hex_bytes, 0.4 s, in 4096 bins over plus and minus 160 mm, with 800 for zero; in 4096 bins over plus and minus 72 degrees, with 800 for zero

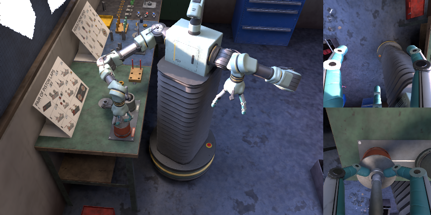R -207 1294 1084, -1 100 -1, 56 1 83, 32, tips 0 -26 131, 21 12 130, -20 12 129. L 346 1006 969, 0 100 0, -98 0 -21, 142, tips 0 82 147, 71 -41 147, -71 -41 147. Base. Camera 1390, 1 73 68, 100 -2 0

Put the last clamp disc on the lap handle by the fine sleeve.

7FE7FE76D800800800AA38007D180F83B81C8147BC81A81D800800800800800800000800800800800800800800800800800800800
